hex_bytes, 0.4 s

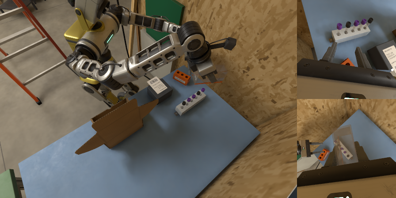R 233 423 353, 57 82 6, 10 0 -100, 44. L 275 668 572, 5 63 -77, -100 -2 -9, 52. Base. Camera 1656, 0 86 50, 100 1 0

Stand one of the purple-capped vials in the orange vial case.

800800800800800800B1C8B3764928AF679C5A4A69800800800
